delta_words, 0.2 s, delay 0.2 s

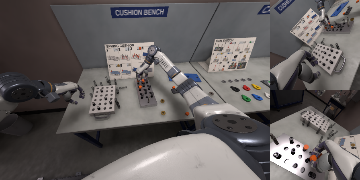R 63 490 523, 17 98 -13, -97 15 -17, 15, tips 14 31 124, 24 61 125, 6 61 125, -10 43 56, -22 42 51. L -300 394 273, 0 100 0, -37 0 -93, 25, tips 15 -27 124, 24 -67 125, 6 -67 126, -10 -40 66, -21 -39 59. Base. Camera 586, 0 76 65, 100 0 0

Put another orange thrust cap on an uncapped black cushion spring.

R right 1 down 4 near 1 tipaway 0 close 15t502513496i498492497m501495497r500500500l501499500 L right 0 open 1t500500500i500500500m500500500r500500500l500500499 B500500500
